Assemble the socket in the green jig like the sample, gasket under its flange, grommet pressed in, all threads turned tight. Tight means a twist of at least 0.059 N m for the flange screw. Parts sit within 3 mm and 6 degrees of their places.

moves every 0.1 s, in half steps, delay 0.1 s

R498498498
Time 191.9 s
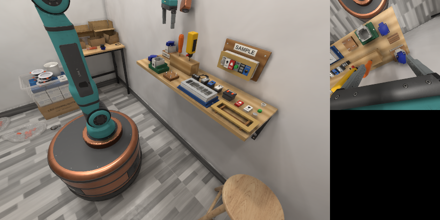C542 R510553500500600500461500592110

B495500500
B482500500
R496496498 B465500500
B452500500
B447500499
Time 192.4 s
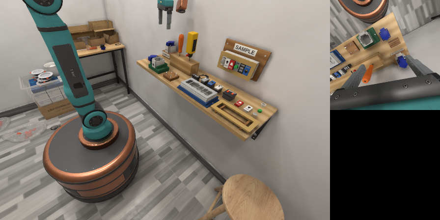C542 R499553496500600500461500592110

B451500499
B463500500
B480500500
hold
hold
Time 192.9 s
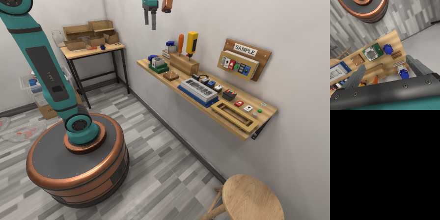C542 R485553489500600500461500592110

hold
hold
hold
hold
hold
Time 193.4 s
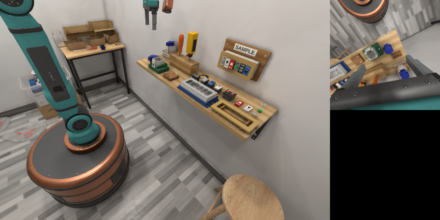C542 R485553489500600500461500592110

R506504492502512500500
R515512487504528502500
R527524477508548504500
R539534470510564504489
R554542457512578507500
R565546447512588507484
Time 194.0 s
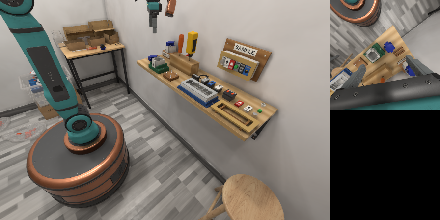C542 R490558486498600505489495599099

R577546436514592507500
R585546430514594507486
R594546422514596507500
R600546419514596507486
R604544417514594507500
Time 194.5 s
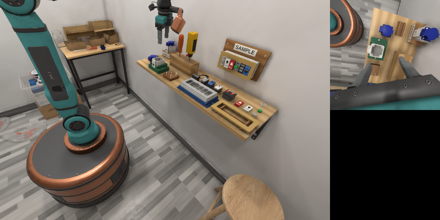C542 R508568471500599516556487582064

R604544415514594507500
R604546415512594509500
R604546413512596509500
R604546415512596507500
R606544417514596507500
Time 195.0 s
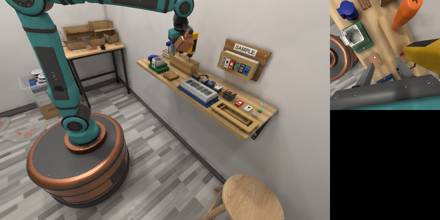C542 R530579453508597524596486524060

R603548431514594507500
R601552449514594507500
R595558479512594507500
R588560506512594507500
R577562532512586507500
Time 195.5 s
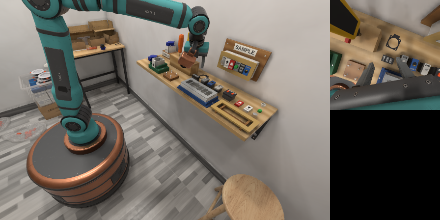C542 R552590441520595524589493454060

R564560547510576504500
R548548550508558502500
R534534546506544502500
R519518529
R507508514502512500500
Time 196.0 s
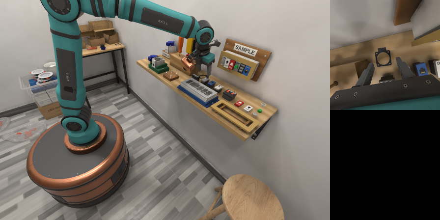C542 R565602449527595518557500418060

hold
hold
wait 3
R496496500
R496494500
hold
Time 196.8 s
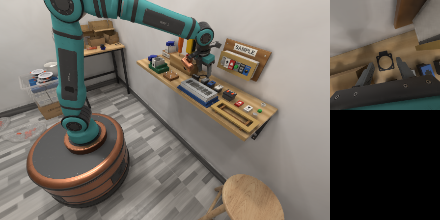C542 R565602450527594518555500416060

hold
hold
R500512504
R504524506500498500495
R504532508
R504528506
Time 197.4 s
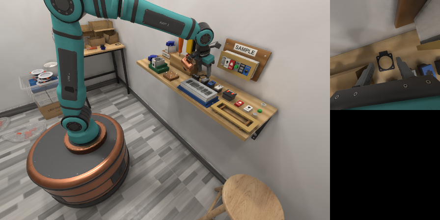C542 R566605451527594518555500416055

R500516504
R500506502
hold
R498498500500500500469
hold
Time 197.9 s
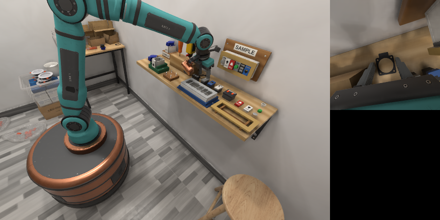C542 R566608451527594518555500417055

hold
hold
R498498500500500500497
hold
R498498500500500500496
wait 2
R490470498500496500500
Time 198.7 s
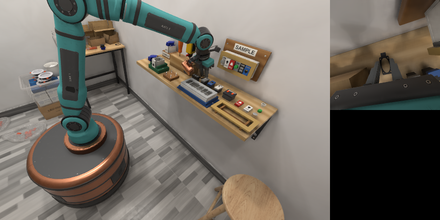C542 R566608451527594518555500417026

R478440493500486500500
R449402480500464500500
R419384468500442500500
R387374467500422500500
R369380478500408500500
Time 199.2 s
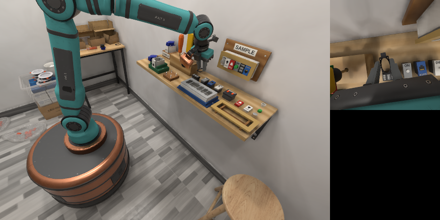C542 R555590447521594525577500436026

R358412505500402500500
R352450533500398500500
R351488563500398502500
R350508579500396502500
R350518585500396502500
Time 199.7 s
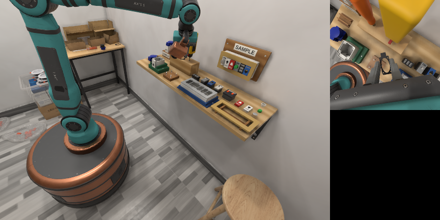C542 R524579454499595532600500505026

R350522587500396502500
R348524585500398502500
R350524585500398502500
R350524583500398502500
R354524581500396502500
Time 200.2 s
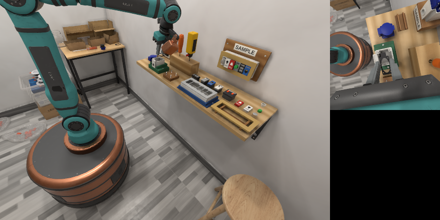C542 R493584473477595522569500573026

R362528578500396502500
R374530574502398502500
R399540567502398502500
R425546558502398502500
R456556550500400500500
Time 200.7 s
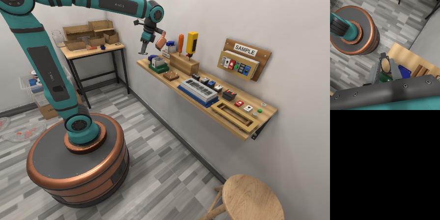C542 R469591488467595499499500600026

R478560543500406500500
R490558534500420500500
R495554524500438500500
R497548514500462500500
R498540504502482500500
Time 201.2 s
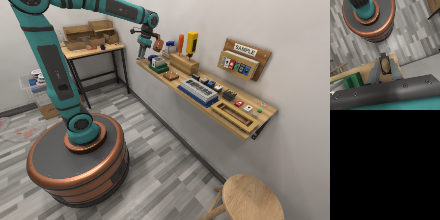C542 R466604496472594482446501584026

R500526500502494500500
hold
hold
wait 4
R500498496
hold
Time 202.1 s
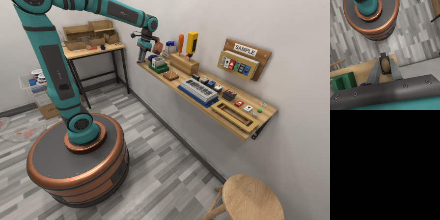C542 R466607496473594482444500583026

hold
hold
R498498498500500500530
hold
hold
hold
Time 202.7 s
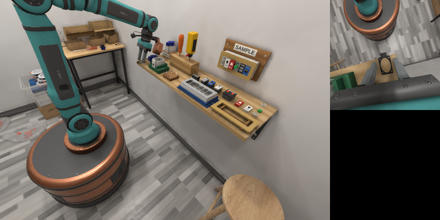C542 R466608496473594482444500583056

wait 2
R500486498506500490500
R500478498515500479500
R498478498528500459500
R498486498539500444500
R498492500549500430500
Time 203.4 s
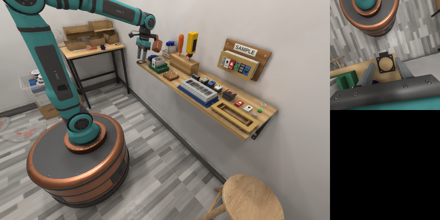C542 R466605496487599491444500583056

R500490498556500423500
R500488498560500417500
R500484498558500417500
R498484498554500424500
R496482498547500434504
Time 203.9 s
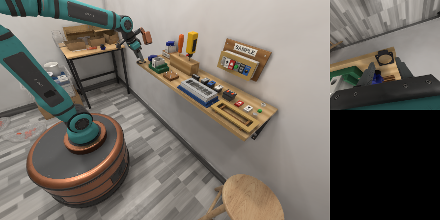C542 R466604495537590524444501583056

R496484498539500446500
R494486498530498457500
R494492500521498473500
R494496500
hold
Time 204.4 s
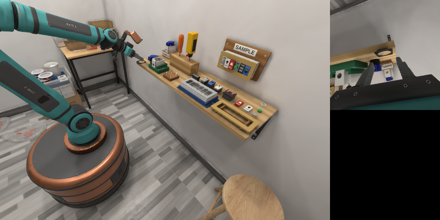C542 R466601495567558545444500583060

hold
R500498500
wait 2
R506514504
R514528511500500500497
R517536513
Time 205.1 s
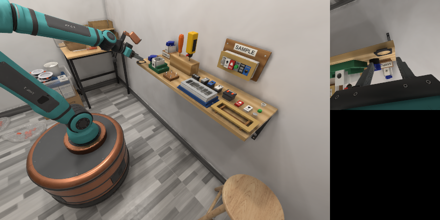C542 R466601495568557546444500583060

R514528511
R508516504
R502506502
hold
R498500500500500500467
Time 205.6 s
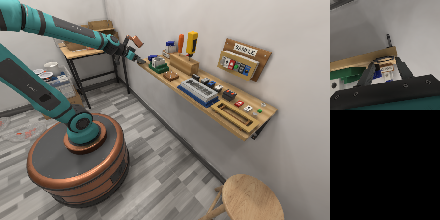C542 R469607497568557546444500583057

hold
hold
hold
hold
hold
hold
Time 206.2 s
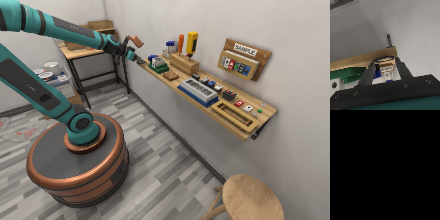C542 R469607497568557546444500583035

hold
hold
R500500500500500500495
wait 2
R498474492
R501446480
R504422454
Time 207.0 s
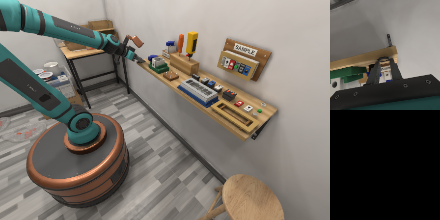C542 R469604496568557546444500583026

R509414430500498500500
R520424423
R533438434500496498500
R543456446500496498500
R548464452500494498500
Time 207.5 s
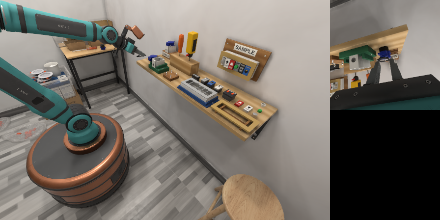C542 R474589482567557547442500582026

R564470453500494500500
R590478454500494500500
R608488461
R605498473498496498500
R581502484
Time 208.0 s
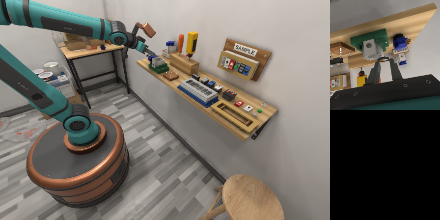C542 R492585473565558550439499579026

R546502492
hold
hold
hold
hold
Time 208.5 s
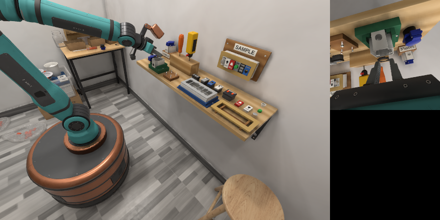C542 R498586472565557550439500579026

hold
hold
hold
R496498500
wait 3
R500506500
R500516500
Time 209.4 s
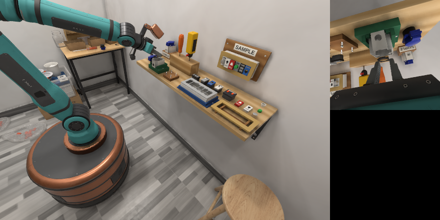C542 R498586472565557550439500579026

R500520500
R498518500
R498514500
R498512500
hold
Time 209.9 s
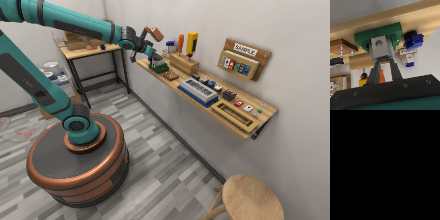C542 R498590473565557550439500579026

hold
hold
R498498498502500500510
R498498498502500500504
hold
R498498500500500500500
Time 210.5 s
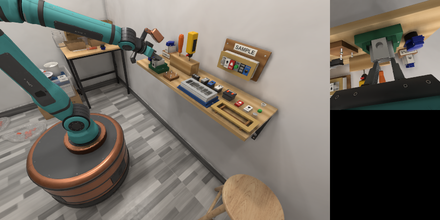C542 R498590473565557551439500579030

hold
hold
hold
hold
hold
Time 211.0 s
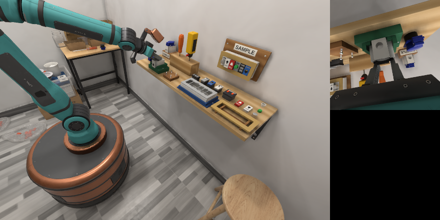C542 R498590473565557550439500579030

R498484500496500504500
R496474498492500510500
R492474496483500521500
R490486492477500529500
R488494489472500535500
R489498487470500537500
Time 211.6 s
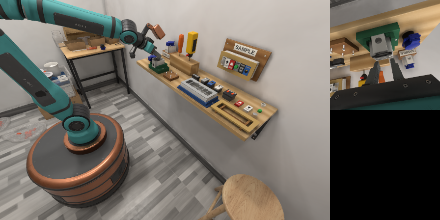C542 R497587472557569544438500579030

R487496487470500537500
R486494489470500537500
R486494491472500535500
R488494491477500529500
R492496494485500519500
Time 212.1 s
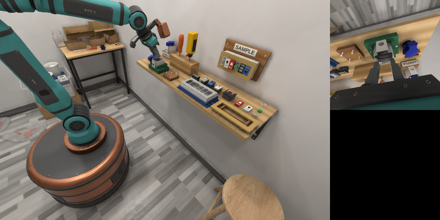C542 R494587470535590528439500579030

hold
hold
hold
R496504498502500496500
R494508496504498494500
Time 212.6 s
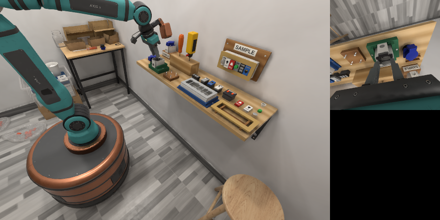C542 R494587469529593523438500579030

R490512494506498492500
R490512494506498492503
R494512496
R496512498502500496500
R500508500502500498500
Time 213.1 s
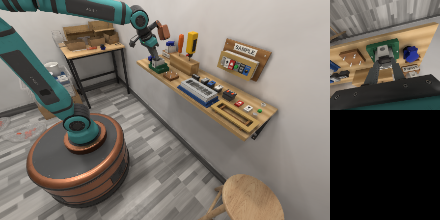C542 R492589468533590527438500578033

hold
hold
hold
R498498498500500500497
R498498498500500500496
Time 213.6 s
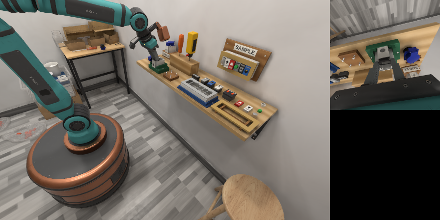C542 R493590469534590527438500578030

R498498500500500500497
hold
R498498500500500498497
hold
hold
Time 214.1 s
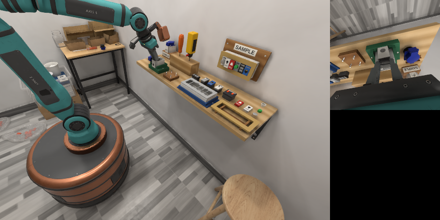C542 R493590469534590527438500578026

hold
hold
hold
R498498500500500500496
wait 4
R496496498
hold
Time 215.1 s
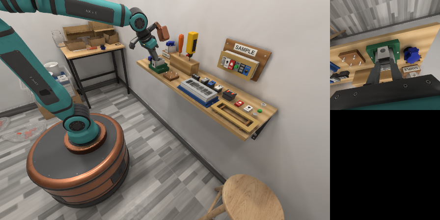C542 R493590469535590527438500578026

R494494496
R494496496
hold
hold
hold
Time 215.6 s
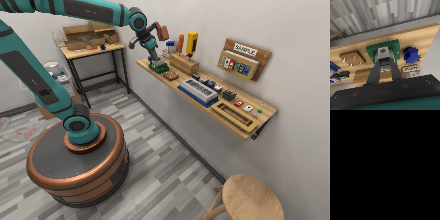C542 R492590468535590528438500578026

R498498500
R500498502
R502500502
hold
R502500502
hold
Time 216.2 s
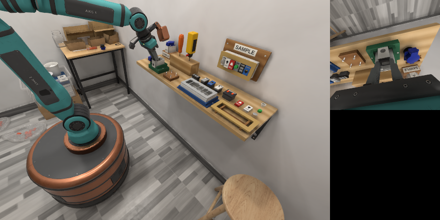C542 R492590468534590527438500578026

hold
R500498500500500500510
R498498500500500500505
hold
hold
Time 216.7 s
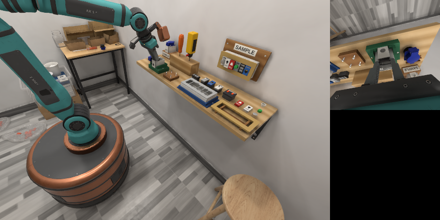C542 R493591469534590527438500578031

hold
hold
R498488500
R498480500500502500500
R498480500
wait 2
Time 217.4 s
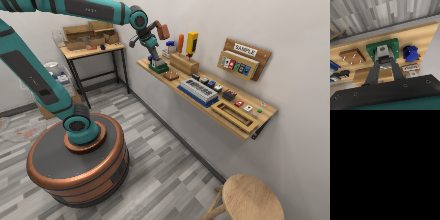C542 R493588469534590527438500579031

hold
R500498498500500500476
hold
hold
R498498500
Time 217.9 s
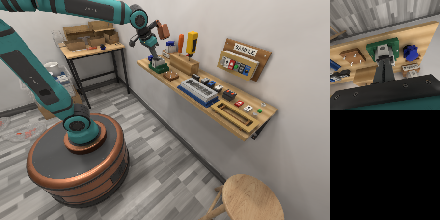C542 R493588469534590527438500579004

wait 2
R498502500
R498506500
R498508500
R500508500502500498500
hold
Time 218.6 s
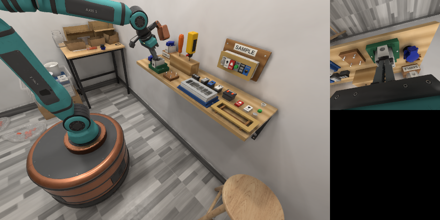C542 R493590469534590527438500579004

hold
R498500500
hold
hold
R498488500496492500500
R500478500494482502500
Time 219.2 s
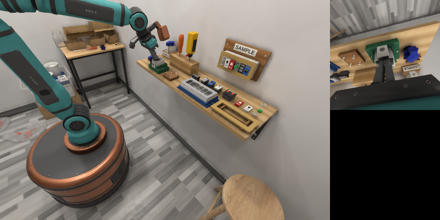C542 R493590469535590527438500578004

R502478504488464501500
R504488506484450503500
R504498508478434503500
R504500506476426503504
R504500506474422503500
